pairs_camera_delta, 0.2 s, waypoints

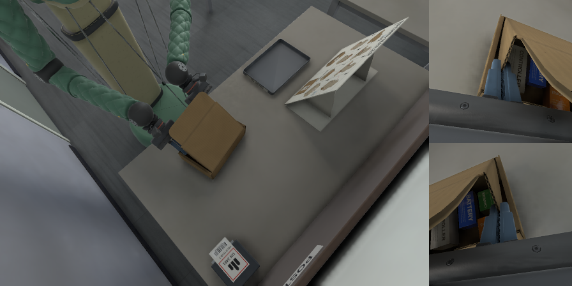R -114 29 891, 71 63 30, -62 77 -14, 2. L 6 -131 941, 71 63 31, -53 77 -36, 2. Base. Camera 929, -9 -37 -93

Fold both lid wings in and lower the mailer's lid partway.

R: position x=+0 y=+0 z=+0 rotation rx=-0.2 ry=+0.3 rz=+0.1 grip=-2 | L: position x=-1 y=+0 z=+0 rotation rx=-0.4 ry=+0.0 rz=+0.1 grip=+22 | base forward=+0 left=+0 turn_left=+0.0
